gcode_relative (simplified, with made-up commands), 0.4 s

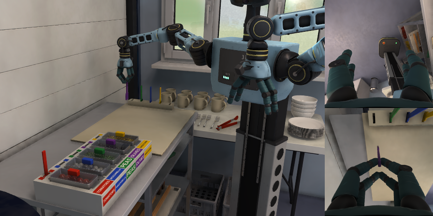R 136 -757 196, 0 0 -100, -49 87 0, 0, tips 19 -6 130, 19 9 131, -19 5 130, -19 -4 130. L 346 219 339, 0 0 -100, 0 -100 0, 112, tips 19 66 131, 19 -66 131, -19 -66 131, -19 66 131. Base. Camera 1136 716 619, -62 -71 -32, -76 65 1

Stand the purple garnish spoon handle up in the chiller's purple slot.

T1 G91 G1 X71.1 Y61.3 Z5.9
T2 G91 G1 X0.0 Y0.4 Z-0.1
